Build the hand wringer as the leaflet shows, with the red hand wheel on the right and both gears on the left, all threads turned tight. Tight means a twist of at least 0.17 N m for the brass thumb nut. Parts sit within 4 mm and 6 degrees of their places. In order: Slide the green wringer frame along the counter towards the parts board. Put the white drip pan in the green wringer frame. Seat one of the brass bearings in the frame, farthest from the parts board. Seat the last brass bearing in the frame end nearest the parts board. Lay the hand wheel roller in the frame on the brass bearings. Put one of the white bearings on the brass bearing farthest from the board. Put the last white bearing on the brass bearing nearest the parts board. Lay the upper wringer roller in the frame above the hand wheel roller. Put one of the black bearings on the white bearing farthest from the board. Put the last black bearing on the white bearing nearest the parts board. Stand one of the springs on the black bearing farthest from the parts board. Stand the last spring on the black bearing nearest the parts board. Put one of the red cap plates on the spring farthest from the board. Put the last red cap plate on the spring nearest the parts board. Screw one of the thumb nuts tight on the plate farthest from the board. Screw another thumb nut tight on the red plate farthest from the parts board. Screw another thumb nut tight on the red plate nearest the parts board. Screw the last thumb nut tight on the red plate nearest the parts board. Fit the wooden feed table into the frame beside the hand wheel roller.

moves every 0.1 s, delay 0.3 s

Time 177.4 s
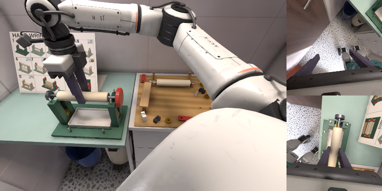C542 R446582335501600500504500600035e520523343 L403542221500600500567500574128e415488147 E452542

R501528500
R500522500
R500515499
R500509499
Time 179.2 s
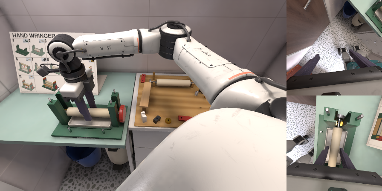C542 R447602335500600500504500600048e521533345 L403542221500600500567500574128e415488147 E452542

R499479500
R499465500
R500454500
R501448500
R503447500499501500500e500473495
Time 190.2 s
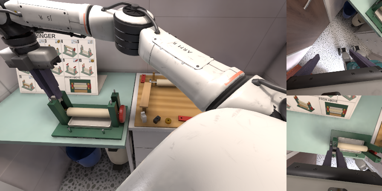C542 R420579336500600500600500495015e494522328 L403542221500600500567500574128e415488147 E452542

hold
hold
hold
hold
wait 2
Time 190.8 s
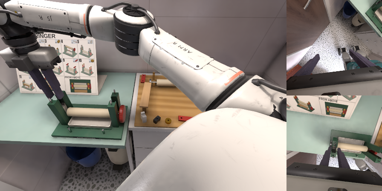C542 R420579336500600500600500495026e494522328 L403542221500600500567500574128e415488147 E452542

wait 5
R500491500
R501482500
R507479500500499500500
R516482500500498500506
R530489500500496500500
R542497499500494500500
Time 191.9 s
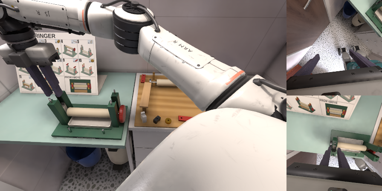C542 R420576336500600500600500495026e494520327 L403542221500600500567500574128e415488147 E452542

R549500499500493500500
R552501499499493500500
R554501499499493499500
R554502499499493499500
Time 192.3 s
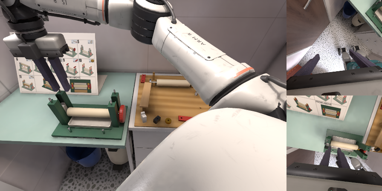C542 R432571336500600500600500501026e506517336 L403542221500600500567500574128e415488147 E452542

R554502498499493499500
R554501498499493499500
R554501499500493499500e550504503
R554502499500493499500
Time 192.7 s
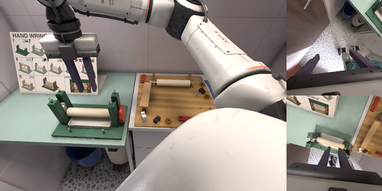C542 R455571336499600501599501512032e529519345 L403542221500600500567500574128e415488147 E452542

R553505499499493499500
R551510499499493499500
R544522499499494498500
R534533499499495498500
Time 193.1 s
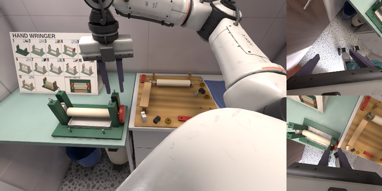C542 R478572335499600501598501522032e551522347 L403542221500600500567500574128e415488147 E452542

R521541500
R510543500500499500500
R503534500
R501522500
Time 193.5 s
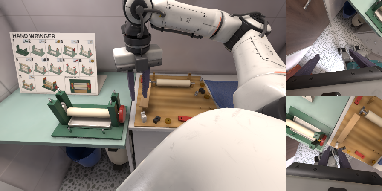C542 R497581335500600500595500531032e570529344 L403542221500600500567500574128e415488147 E452542

R500511500
hold
hold
hold
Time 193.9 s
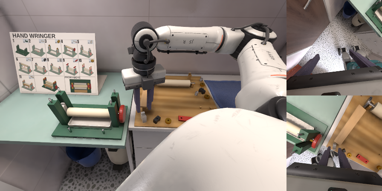C542 R500595335500600500595500532032e575534343 L403542221500600500567500574128e415488147 E452542

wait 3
R500506500
R500512500
R500516500500501500500
R500517500
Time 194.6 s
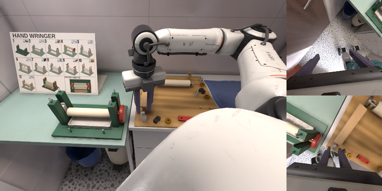C542 R500596335500600500595500532032e575534343 L403542221500600500567500574128e415488147 E452542

R500513499
R500508499
R500504500
hold
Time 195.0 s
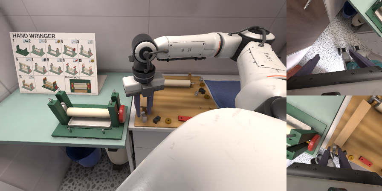C542 R500602335500600500595500531032e575536343 L403542221500600500567500574128e415488147 E452542

hold
R500500500500500500475
hold
hold
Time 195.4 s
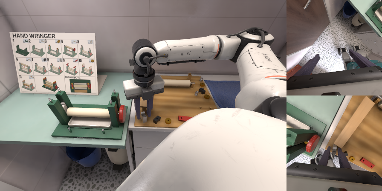C542 R500605335500600500595500531032e575536343 L403542221500600500567500574128e415488147 E452542

hold
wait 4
R500491500
R499480500e498493500
R496467500500502499500e495487502
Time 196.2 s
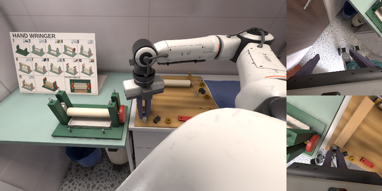C542 R500605335500600500595500531015e575536343 L403542221500600500567500574128e415488147 E452542

R491458500500504499500
R482454499500507499500
R474456499500509500500
R467459499500512500500
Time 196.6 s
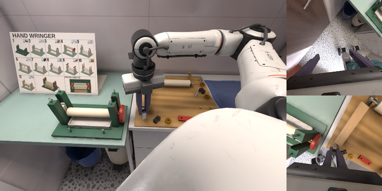C542 R499596335500600500595500530015e574533343 L403542221500600500567500574128e415488147 E452542

R463463499500514500500
R464467499500513500500
R468472499500511500500
R476485499500509501500
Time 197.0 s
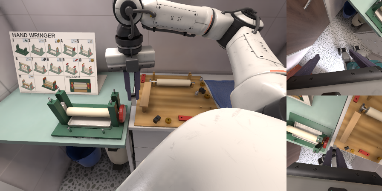C542 R489577335500600500599500516015e561525346 L403542221500600500567500574128e415488148 E452542

R483499499500506501500
R491511500500504501500
R497515500
R500511501
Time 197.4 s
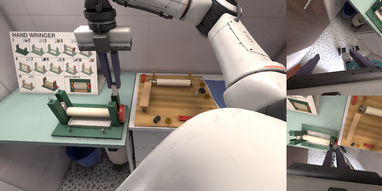C542 R475565334501600500600499499015e546518346 L404542221500600500567500574128e415488148 E452542

hold
R500500500
hold
hold
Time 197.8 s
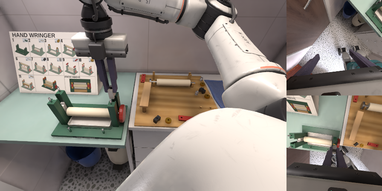C542 R473570334500600500600500496015e545520347 L403542221500600500567500574128e415488147 E452542

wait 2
R500501500
R499503499
R499505499
R500505499
R500506500
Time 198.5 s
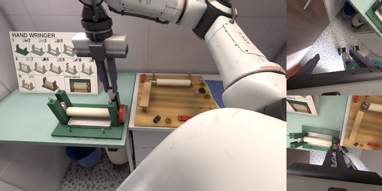C542 R473570334500600500600500496015e545520347 L403542221500600500567500574128e415488147 E452542

R500506500
R500506500
R500506500
R500506500
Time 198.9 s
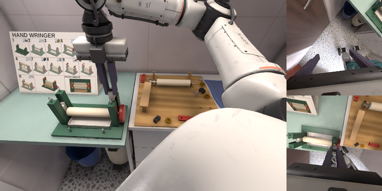C542 R473572334500600500600500496015e545521347 L403542221500600500567500574128e415488147 E452542

R500505500
R500505500
R500506500
R500506500
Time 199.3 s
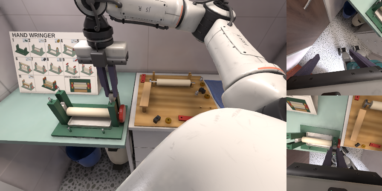C542 R473575334500600500600500496015e545522347 L403542221500600500567500574128e415488147 E452542

R500506500
R500505500
hold
hold
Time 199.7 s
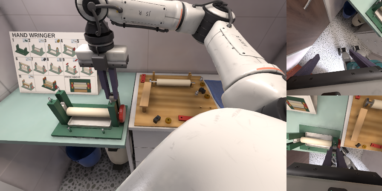C542 R473577334500600500600500496015e545523347 L403542221500600500567500574128e415488147 E452542

hold
R500500500500499500511
hold
hold
hold
